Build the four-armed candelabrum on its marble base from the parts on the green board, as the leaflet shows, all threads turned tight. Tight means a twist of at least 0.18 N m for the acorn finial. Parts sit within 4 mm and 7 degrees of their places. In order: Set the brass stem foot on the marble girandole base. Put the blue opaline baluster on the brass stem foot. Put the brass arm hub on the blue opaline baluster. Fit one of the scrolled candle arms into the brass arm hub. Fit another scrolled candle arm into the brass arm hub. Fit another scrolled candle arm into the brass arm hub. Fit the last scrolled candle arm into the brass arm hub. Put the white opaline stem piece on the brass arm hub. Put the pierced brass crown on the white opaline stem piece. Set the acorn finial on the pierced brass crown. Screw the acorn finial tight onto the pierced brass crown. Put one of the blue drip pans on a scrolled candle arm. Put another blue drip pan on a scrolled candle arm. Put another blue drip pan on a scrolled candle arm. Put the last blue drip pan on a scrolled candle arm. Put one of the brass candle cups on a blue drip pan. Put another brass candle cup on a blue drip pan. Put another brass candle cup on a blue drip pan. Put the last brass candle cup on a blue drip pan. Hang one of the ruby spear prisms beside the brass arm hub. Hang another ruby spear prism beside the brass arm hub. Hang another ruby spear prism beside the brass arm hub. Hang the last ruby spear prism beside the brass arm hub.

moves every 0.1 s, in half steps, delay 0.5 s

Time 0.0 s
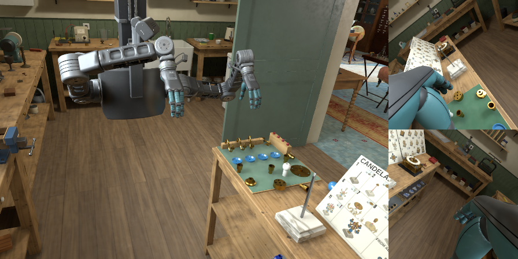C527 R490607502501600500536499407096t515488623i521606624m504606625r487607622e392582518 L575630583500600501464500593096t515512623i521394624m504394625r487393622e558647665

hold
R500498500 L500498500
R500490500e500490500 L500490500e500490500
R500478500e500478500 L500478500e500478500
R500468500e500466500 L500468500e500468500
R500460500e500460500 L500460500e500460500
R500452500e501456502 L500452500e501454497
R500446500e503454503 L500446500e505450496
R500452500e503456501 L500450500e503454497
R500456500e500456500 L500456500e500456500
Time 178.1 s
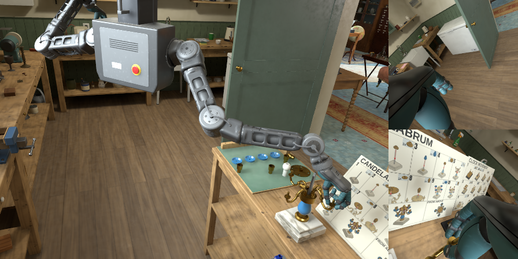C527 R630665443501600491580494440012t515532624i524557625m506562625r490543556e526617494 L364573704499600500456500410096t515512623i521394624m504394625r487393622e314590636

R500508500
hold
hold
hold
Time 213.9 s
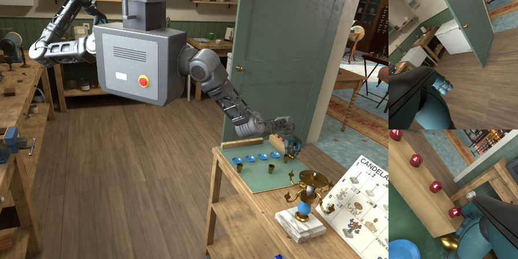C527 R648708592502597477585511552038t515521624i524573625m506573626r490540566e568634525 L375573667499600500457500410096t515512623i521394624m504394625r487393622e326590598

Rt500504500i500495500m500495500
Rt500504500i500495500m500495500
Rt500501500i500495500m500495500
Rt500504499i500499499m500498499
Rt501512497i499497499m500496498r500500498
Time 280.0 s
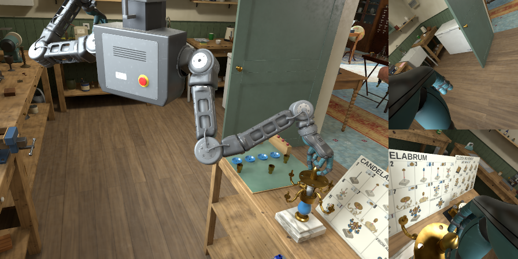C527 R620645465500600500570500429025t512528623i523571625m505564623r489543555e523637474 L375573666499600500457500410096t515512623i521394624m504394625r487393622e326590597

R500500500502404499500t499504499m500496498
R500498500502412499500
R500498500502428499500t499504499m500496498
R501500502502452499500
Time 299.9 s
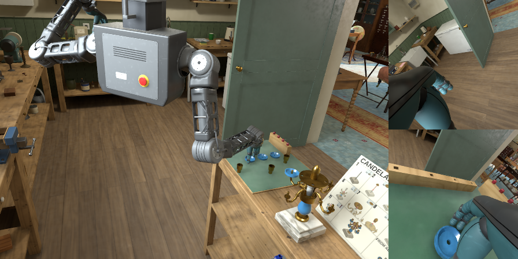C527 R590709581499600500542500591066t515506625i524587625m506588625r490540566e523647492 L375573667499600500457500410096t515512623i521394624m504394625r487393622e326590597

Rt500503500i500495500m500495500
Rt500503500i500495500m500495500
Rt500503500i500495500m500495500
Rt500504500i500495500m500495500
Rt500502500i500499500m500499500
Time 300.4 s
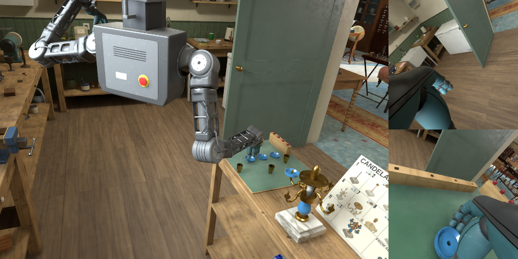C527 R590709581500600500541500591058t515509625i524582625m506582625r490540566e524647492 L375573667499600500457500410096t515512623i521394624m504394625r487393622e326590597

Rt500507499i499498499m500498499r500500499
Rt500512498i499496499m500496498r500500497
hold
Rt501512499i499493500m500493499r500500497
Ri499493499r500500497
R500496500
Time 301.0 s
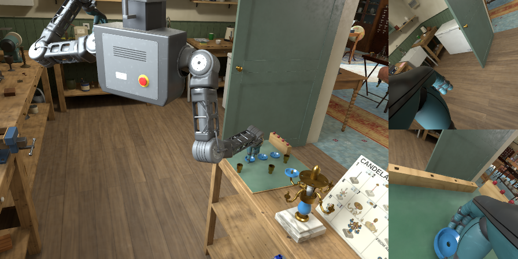C527 R590709581500600500541500591050t515511625i524576626m506576626r490540566e524647492 L375573667499600500457500410096t515512623i521394624m504394625r487393622e326590597

R502474499r500500497
R505450492
R521440462498500501500t500513499r500501497
R537442430
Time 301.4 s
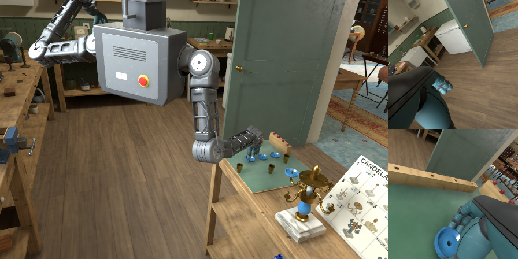C527 R590709581500600500541500591048t515513624i524576625m506576625r490540563e524647492 L375573667499600500457500410096t515512623i521394624m504394625r487393622e326590597

R548448408
R551452401501498502500r500501499e518462441
R553454400e516462447
R553452400499498503500e515462451
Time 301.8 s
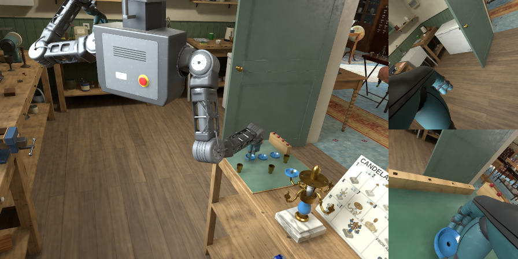C527 R590704581500600500541500591048t515512624i524575625m506575625r490540559e524646490 L375573667499600500457500410096t515512623i521394624m504394625r487393622e326590597

R553454400r500501499
R553454400
R553454400
R554454402498500501500
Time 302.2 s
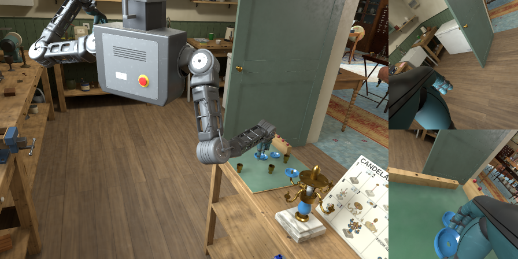C527 R599693563499600500541501591048t515512624i524575625m506575625r490541557e528639479 L375573666499600500457500410096t515512623i521394624m504394625r487393622e326590597

R553454400
R555454399498498501500
R555454399
R554454402
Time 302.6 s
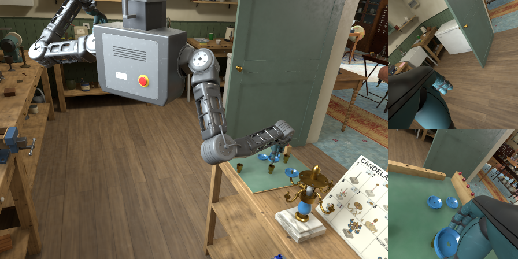C527 R610683542498600500540501592048t515512624i524575625m506575625r490543556e531632469 L375573667499600500457500410096t515512623i521394624m504394625r487393622e326590597

R553454400498500501500
R553454400
R553452400498498501500
R554454402
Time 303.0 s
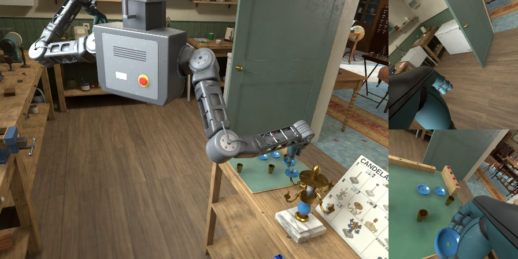C527 R621674522498600499540502592048t515512624i524575625m506575625r490543556e534625463 L375573667499600500457500410096t515512623i521394624m504394625r487393622e326590597

R551458405
R546468413498500501500
R532494438
R517518466
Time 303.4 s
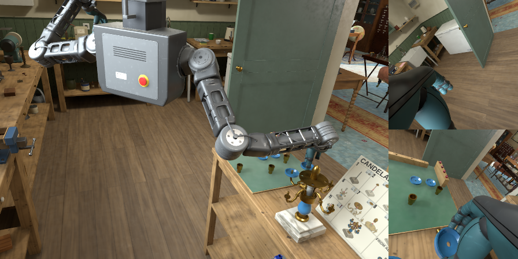C527 R633664501497600499539502592048t515512624i524575625m506575625r490543556e541619461 L375573667499600500457500410096t515512623i521394624m504394625r487393622e326590597

R504522488498500501500
hold
R502500499
hold
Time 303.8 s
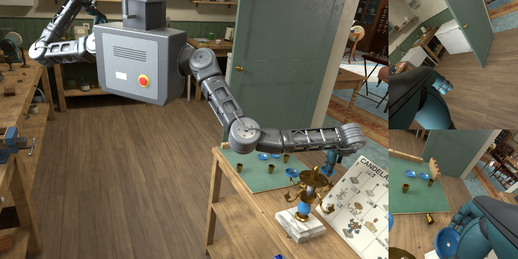C527 R643656481497600499538502592048t515512624i524575625m506575625r490543556e550612460 L375573666499600500457500410096t515512623i521394624m504394625r487393622e326590597

hold
R500502500501500497500
R499504498502500495500
R497506499
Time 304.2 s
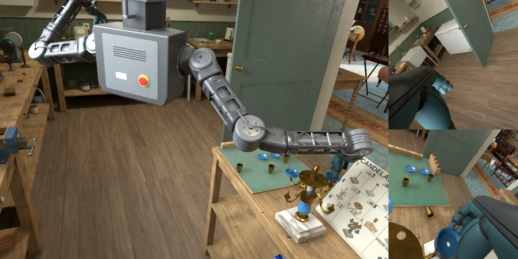C527 R645658477496600498538503592048t515512624i524575625m506575625r490543556e553611461 L375573667499600500457500410096t515512623i521394624m504394625r487393622e326590597

R497508499501500497500
R500510500
R500512500
R500512500
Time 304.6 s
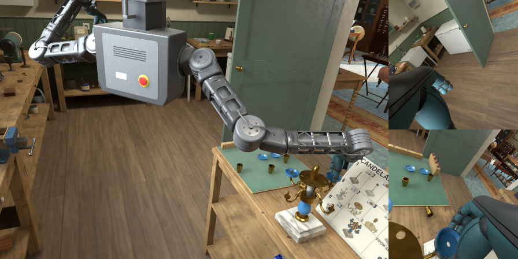C527 R645658476497600498538503592048t515512624i524575625m506575625r490543556e553611461 L375573667499600500457500410096t515512623i521394624m504394625r487393622e326590597

R500512500
R499512498
R499512498
R499512498
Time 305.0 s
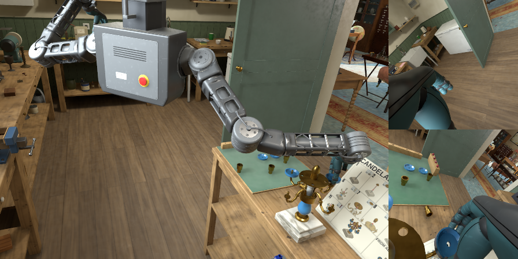C527 R645660476499600499538501592048t515512624i524575625m506575625r490543556e551612462 L375573667499600500457500410096t515512623i521394624m504394625r487393622e326590597

R500512500
R500512500
R500510500
hold
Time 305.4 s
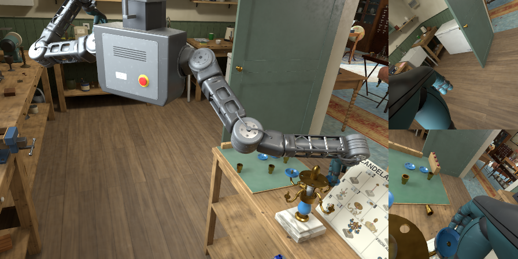C527 R645663476499600499538501592048t515512624i524575625m506575625r490543556e552613462 L375573667499600500457500410096t515512623i521394624m504394625r487393622e326590597

hold
R500500500
hold
hold
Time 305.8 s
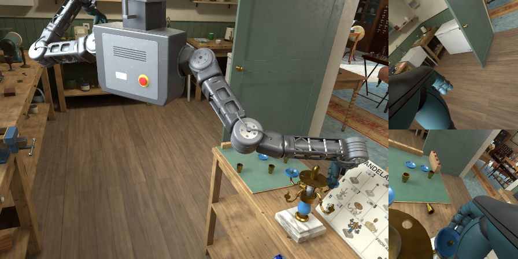C527 R645665476499600499538501592048t515512624i524575625m506575625r490543556e552614463 L375573667499600500457500410096t515512623i521394624m504394625r487393622e326590597

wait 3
R498500501t500507500i500497500m500497499
Rt500501500i500499500m500499500
Rt500498500i500502500m500502500
Rt500496500i500504500m500504500
Rt500492500i500512500m500512500r500499502
Rt500494500i500510500r500499505
Rt500498500r500499505
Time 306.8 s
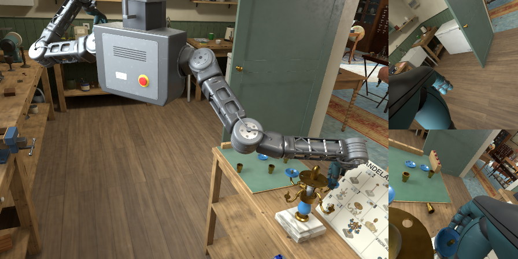C527 R645666476499600499538501592049t515512624i524575625m506575625r490543556e552614463 L375573667499600500457500410096t515512623i521394624m504394625r487393622e326590597

Rt500502500m500502500r500499506
Rr500499505
Rr500499504
R499486503
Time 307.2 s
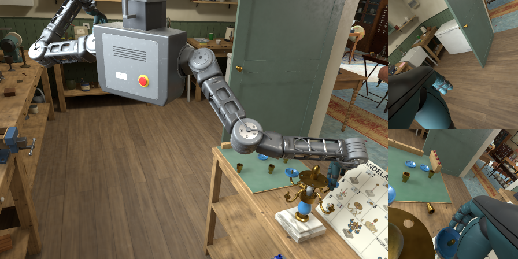C527 R645666476499600499538501592063t515505625i524584626m506584626r490542557e551614463 L375573667499600500457500410096t515512623i521394624m504394625r487393622e326590597

R498462507
R492458533
R480474574
R467496607500502500500
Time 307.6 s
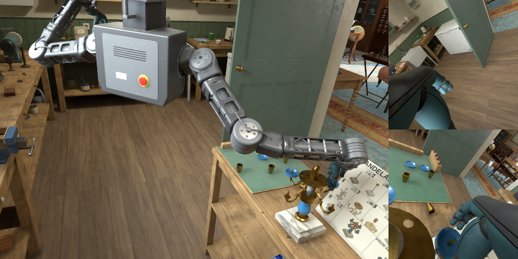C527 R645666476499600499538501592067t515506624i524587625m506588626r490541564e551614463 L375573667499600500457500410096t515512623i521394624m504394625r487393622e326590597

R462504618
R462510618
R465518619
R464530617503500501500
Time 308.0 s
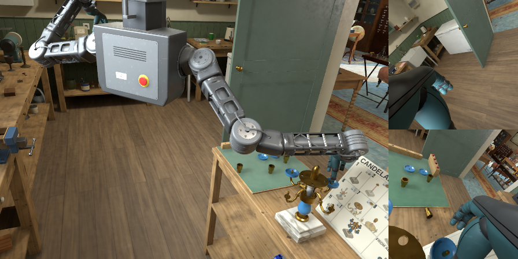C527 R644659481499600499538501592066t515506624i524587625m506588626r490540565e550613462 L375573666499600500457500410096t515512623i521394624m504394625r487393622e326590597

R465538613e493522516
R466546610502502499500e497522519
R468550609
R468552609
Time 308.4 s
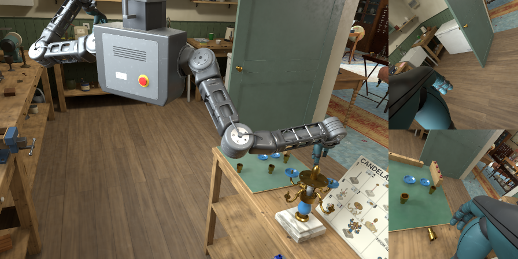C527 R636660505499600498539502592066t515506624i524587625m506588626r490540566e544619462 L375573666499600500457500410096t515512623i521394624m504394625r487393622e326590597

R467552607
R467552607502502499500
R467552607
R467552607
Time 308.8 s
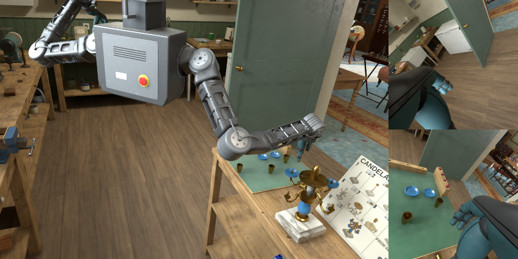C527 R629669528499600499540501592066t515506624i524587625m506588626r490540566e543624466 L375573666499600500457499410096t515512623i521394624m504394625r487393622e326590597

R469552607
R468550605
R470548600502502499500
R474540583
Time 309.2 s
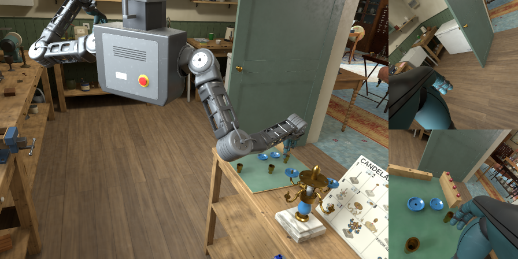C527 R622680551499600499541501591066t515506624i524587625m506588626r490540566e544629473 L375573666499600500457499410096t515512623i521394624m504394625r487393622e326590597

R482530563
R489518537
R495508515
hold
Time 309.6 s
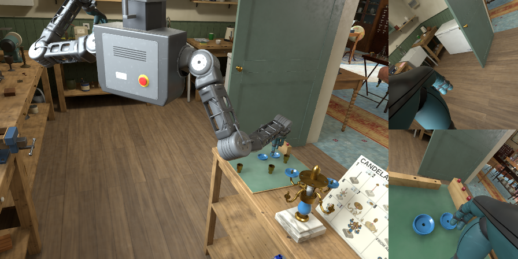C527 R615690573499600499541501591066t515506624i524587625m506588626r490540566e547636484 L375573667499600500457499410096t515512623i521394624m504394625r487393622e326590597

R500500500
hold
R497510503
R490530508
